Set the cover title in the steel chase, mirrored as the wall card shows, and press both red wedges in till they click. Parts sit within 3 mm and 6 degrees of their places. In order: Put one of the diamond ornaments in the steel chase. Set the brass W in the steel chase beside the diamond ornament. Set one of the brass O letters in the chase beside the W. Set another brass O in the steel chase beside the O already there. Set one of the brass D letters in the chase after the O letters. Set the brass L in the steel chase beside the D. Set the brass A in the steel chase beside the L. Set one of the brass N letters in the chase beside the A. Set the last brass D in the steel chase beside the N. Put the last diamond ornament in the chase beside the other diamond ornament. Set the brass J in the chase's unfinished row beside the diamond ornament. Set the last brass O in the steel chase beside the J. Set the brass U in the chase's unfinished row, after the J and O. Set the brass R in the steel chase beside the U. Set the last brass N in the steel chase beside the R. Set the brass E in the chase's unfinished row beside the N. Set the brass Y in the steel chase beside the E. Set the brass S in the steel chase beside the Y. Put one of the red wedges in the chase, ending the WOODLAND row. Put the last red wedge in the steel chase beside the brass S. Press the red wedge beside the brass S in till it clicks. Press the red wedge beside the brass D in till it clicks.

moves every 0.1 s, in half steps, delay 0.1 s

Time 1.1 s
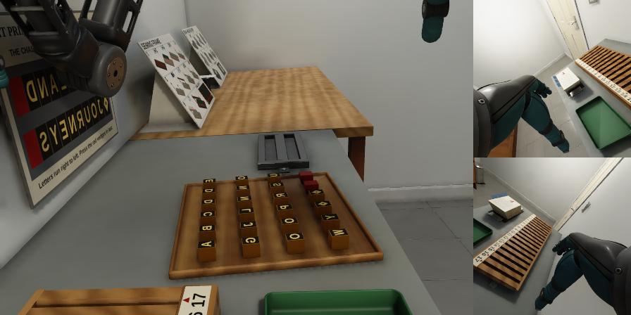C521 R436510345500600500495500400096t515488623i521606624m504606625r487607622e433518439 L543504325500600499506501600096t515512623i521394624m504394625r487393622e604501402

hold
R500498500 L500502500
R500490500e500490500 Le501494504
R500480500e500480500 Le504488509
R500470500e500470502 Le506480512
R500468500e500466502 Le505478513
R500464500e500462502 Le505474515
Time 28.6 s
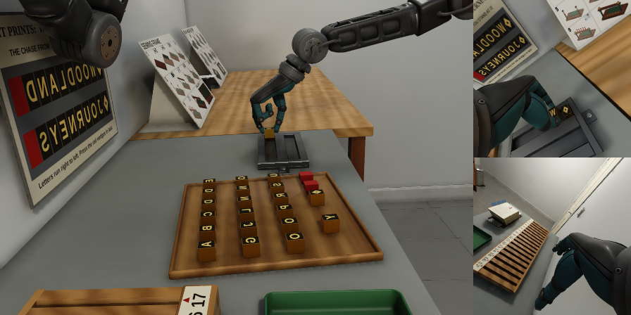C521 R436496345500600500495500400096t515488623i521606624m504606625r487607622e433505439 L516569490500600500600500495010t515472624i515439625m506455562r490457556e628498488

L501504504
L501508506
L501510504
L501512504
L501512504
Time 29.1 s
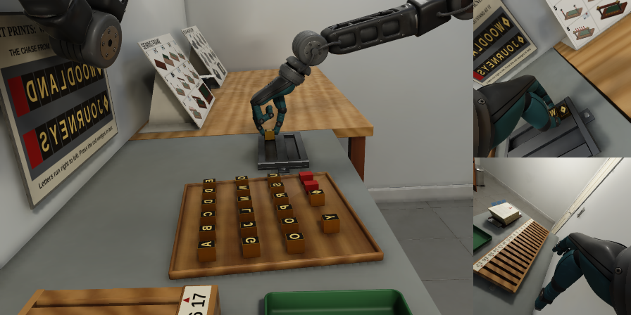C521 R436496345500600500495500400096t515488623i521606624m504606625r487607622e433505439 L517571491500600500600500495010t515472624i515439625m506455562r490457556e627499489

L501510504
L500506502
L500504500
hold
hold
Lt502486496i502513496
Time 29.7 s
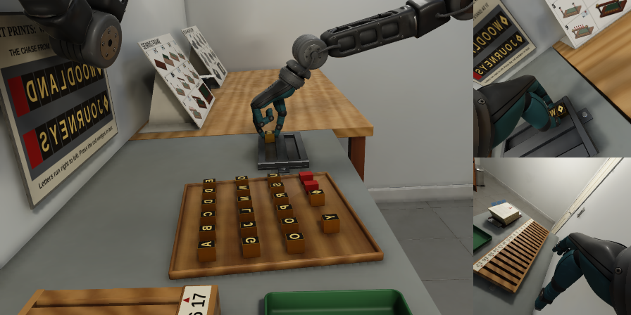C521 R436496345500600500495500400096t515488623i521606624m504606625r487607622e433505439 L517572492500600500600500495010t515472624i515439625m506455562r490457556e627499489

L500498500t500498499i500502499
Lt500502500i500498500
L500496500t500504500i500497500
L500488500t500507500i500491500m500500502r500501502
L500478498t500509500i500489500r500501505
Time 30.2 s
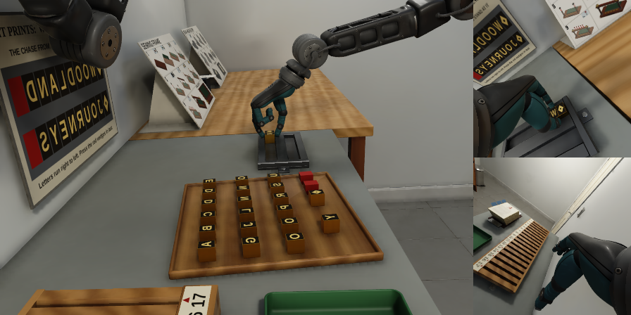C521 R436496345500600500495500400096t515488623i521606624m504606625r487607622e433505439 L517571492500600500600500495016t515476624i515434626m506455563r490458556e627499489

L497468493t500504500i500492500m500501506r500502506
L494464480m500500506r500502506
L485474449500498500500m500500506r500501505
L476490417500496500500m500500506r500500504
L469500394500496500500m500501505
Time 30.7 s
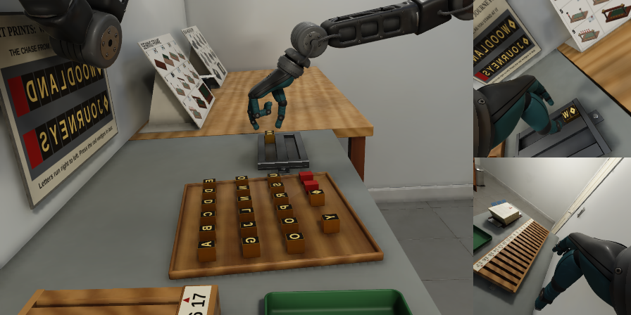C521 R436496345500600500495500400096t515488623i521606624m504606625r487607622e433505439 L514565483500600500600500496024t515480624i515426626m506456571r490460565e626501485

L467502390500496500500
L470502389500494500500
L469500391500494500500
L469500391500494500500
L467500390
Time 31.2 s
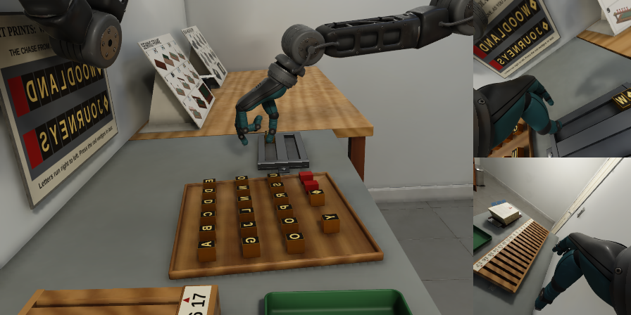C521 R436496345500600500495499400096t515488623i521606624m504606625r487607622e433505439 L506565455500600500600500501024t515480624i515426626m506457574r490460566e618508471

L469502391500494500500
L471502391500494500500
L473506404
L476508417500498500500
L483510441
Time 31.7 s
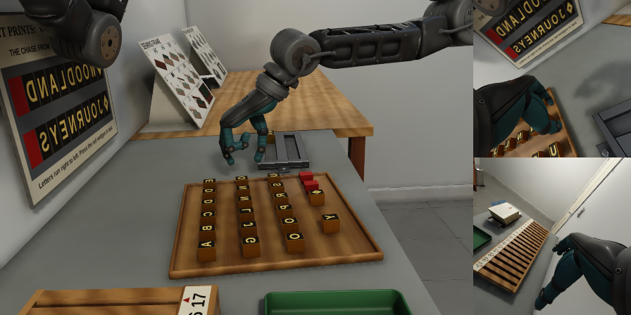C521 R436496345500600499495499400096t515488623i521606624m504606625r487607622e433505439 L499566430500600500600500504024t515480624i515426626m506457574r490460566e609512456

L490508463
L498504483
L499502496
hold
hold
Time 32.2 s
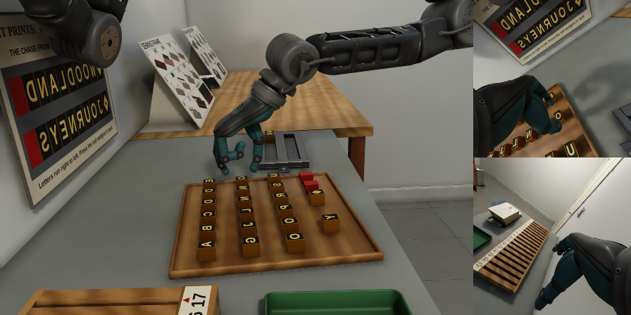C521 R436496345500600500495500400096t515488623i521606624m504606625r487607622e433505439 L498568425500600500600500504024t515480624i515426626m506457574r490460566e607512452

hold
L502512502500498500500t500496500i500506500
L502524502
L502530502500498500500t500496500i500506500
L500524500t500496501i500506500
Li500506500
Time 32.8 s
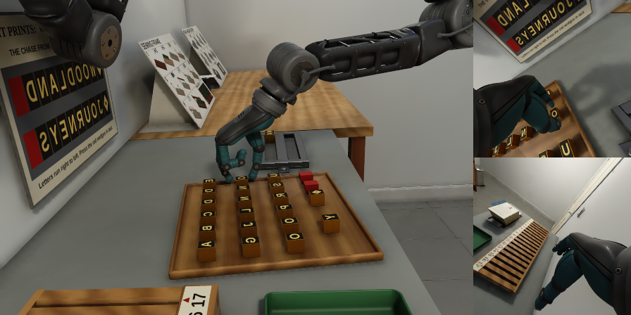C521 R436496345500600500495500400096t515488623i521606624m504606625r487607622e433505439 L498572425500600500600500505016t515476624i515433626m506457574r490460566e606513453

L500504500t500496500i500506500
L500500500t499494500i500506500
Lt500498499i500502499
Lt501490498i502510497m500500499r500500499
Lt502481494i503518493m500500497r500500497
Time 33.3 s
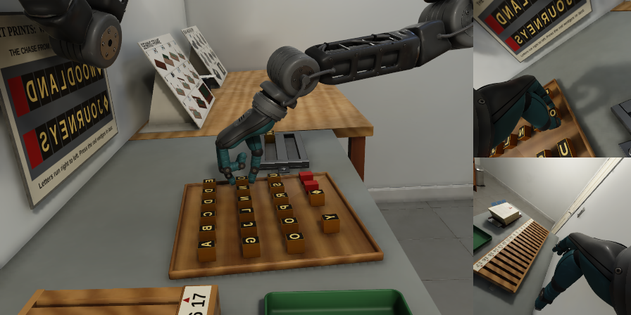C521 R436496345500600500495500400096t515488623i521606624m504606625r487607622e433505439 L498573425500600500600500505011t515473625i516438626m506457574r490460566e606513453

Lt502475492i504523491
L500498500t502476492m500500497r500500497
L500488500i504523491m500500497r500500497
L502476502m500500497
L504460511t503477492m500500497r500500497
